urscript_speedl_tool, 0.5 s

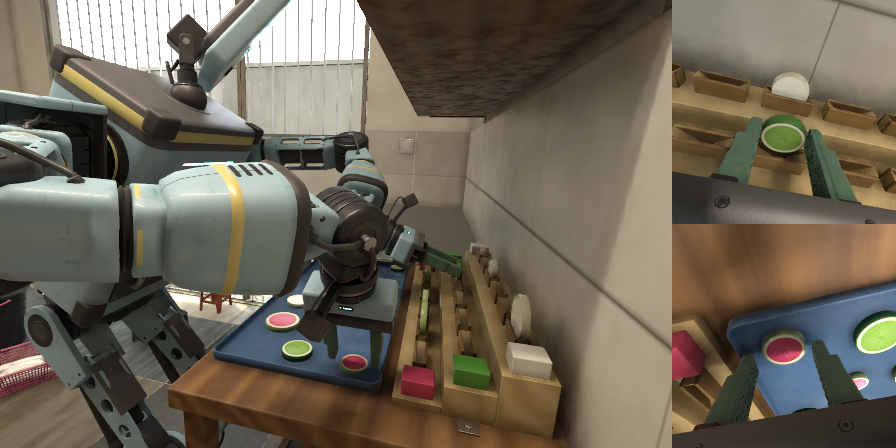R 34 276 444, 10 94 33, -96 0 27, 50. L 240 217 659, 90 35 -25, -27 0 -96, 40. Base. Camera 310, 1 21 98, 100 -3 0

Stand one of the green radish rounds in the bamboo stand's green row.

speedl(in_tool([0.010, 0.000, 0.025, 0.00, -0.01, 0.00]), a=5) # right
rq_move(165) # right
speedl(in_tool([-0.033, 0.001, 0.012, 0.01, 0.01, 0.01]), a=5) # left
rq_move(138) # left
set_base([0.000, 0.000, 0.000])
